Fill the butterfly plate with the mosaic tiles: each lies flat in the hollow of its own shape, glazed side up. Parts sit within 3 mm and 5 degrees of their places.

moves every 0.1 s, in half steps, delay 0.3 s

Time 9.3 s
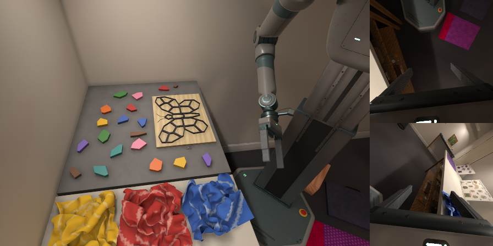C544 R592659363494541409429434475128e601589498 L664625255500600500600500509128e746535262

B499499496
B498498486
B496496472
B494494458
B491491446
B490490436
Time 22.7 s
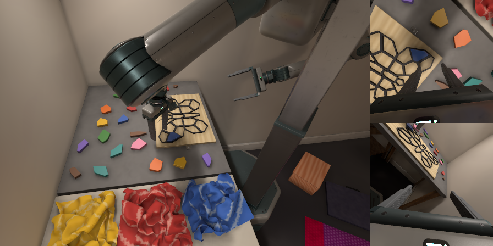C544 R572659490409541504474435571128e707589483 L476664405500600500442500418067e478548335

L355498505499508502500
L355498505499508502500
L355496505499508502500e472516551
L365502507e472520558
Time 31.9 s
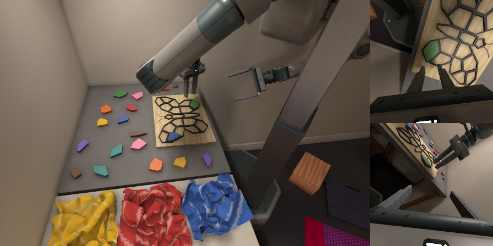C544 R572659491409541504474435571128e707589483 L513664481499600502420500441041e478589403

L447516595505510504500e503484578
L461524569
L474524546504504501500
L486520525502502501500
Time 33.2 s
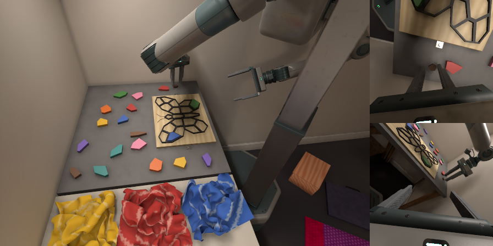C544 R573659491409541504474435571128e707589483 L496669512498600504414500450041e479585428

hold
L501504498
hold
L501500498500500500481
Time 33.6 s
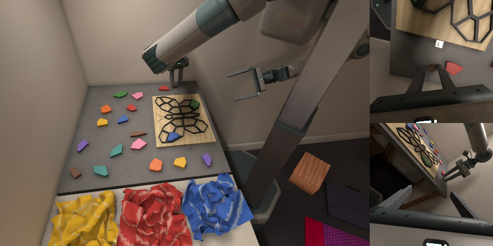C544 R572659491409541504474435571128e707589483 L495672512498600504414500449041e480586428

hold
hold
hold
L501498498500500500493
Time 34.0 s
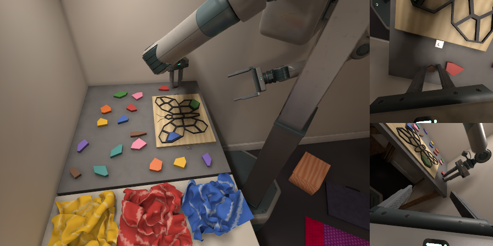C544 R572659491409541504474435571128e707589483 L495673512498600504414500449028e480586428

L501498498500500500504
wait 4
L501476498
L501456496502504501500
L498438482502522501500
L498436461500548500500
L494450436500580500500
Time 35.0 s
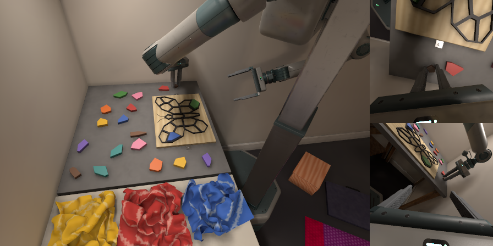C544 R572659491409541504474435571128e707589483 L495671512498600504414500449028e480586428

L492472414498604499500
L492488401498620499500e443442425
L491496394498628499500e445438424
L491498394500630500500e451438426
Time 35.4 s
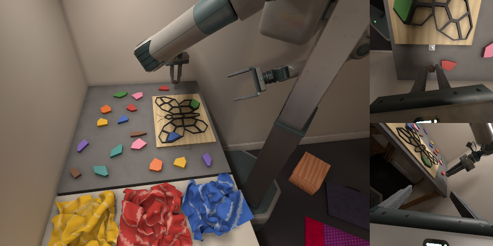C544 R572659491409541504474435571128e707589483 L494662506499600505403500476028e474581423

L493498393500632500500e457440428
L493498395500632500500
L491498394498632499500
L491500394498630499500
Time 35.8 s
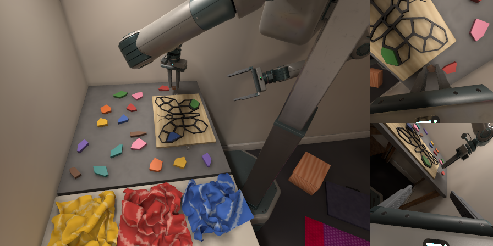C544 R572659491409541504474435571128e707589483 L493662489502600505410500544028e466572411

L489498393498630499500
L491498392498632499500
L490498391500632500500e479440443
L491498394500632500500e481440448
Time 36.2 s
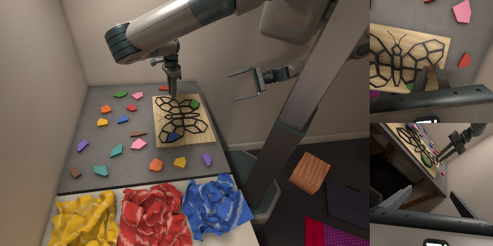C544 R572659491409541504474435571128e707589483 L491662472504600502463500593028e460562400

L490498396500628500500
L492500407498616499500
L492504420498598499500
L494510442498574499500
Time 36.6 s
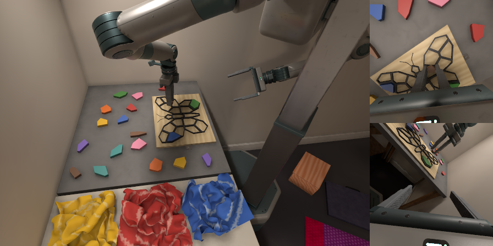C544 R572659491409541504474435571128e707589483 L489662455505600499535499594028e456553390

L496516460500550500500
L498518476500530500500
L500516487
hold
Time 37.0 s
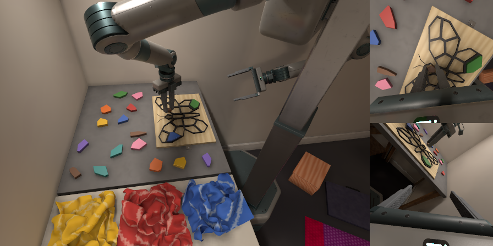C544 R572659491409541504474435571128e707589483 L488663443504600496577500563028e455547384

L503504499500502500500
hold
hold
L503498499
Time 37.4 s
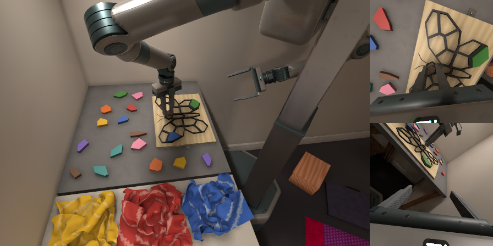C544 R572659491409541504474435571128e707589483 L487666441503600496583499556028e455547383

hold
L504502500
L506512502
L506520502500502500500
L504522501
L502518501
hold
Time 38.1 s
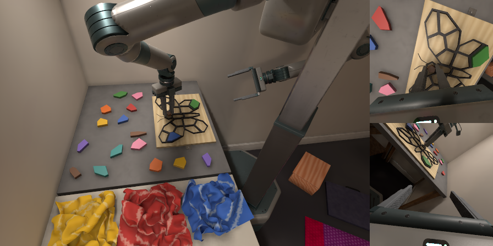C544 R572659491409541504474435571128e707589483 L488666441503600496583499556028e455547383

L503504499
hold
hold
L503500499500500500510
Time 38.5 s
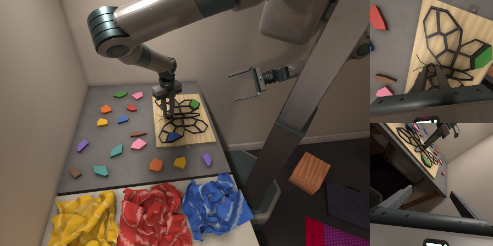C544 R572659491409541504474435571128e707589483 L488670441503600496584499555028e456549385

L503500499500500500505
hold
hold
L504488501
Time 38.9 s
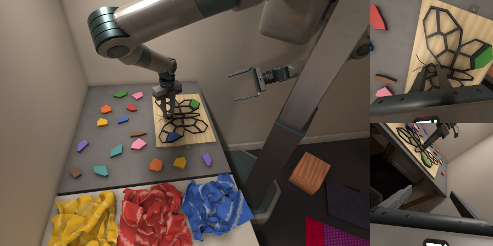C544 R572659491409541504474435571128e707589483 L488670441503600496584499555038e456550385

L504470501
L509458488
L523460468502502501500
L542474439501506503512
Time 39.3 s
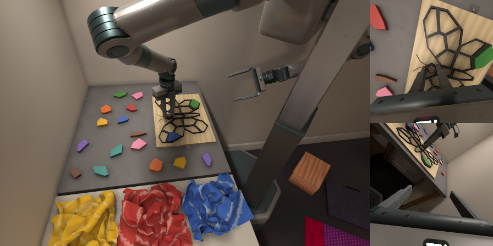C544 R572659491409541504474435571128e707589483 L488669441503600496584499555033e456550385

L563486411502508501500
L576494390502510501500
L584496380502510501500
L587498377502512501500e545512391
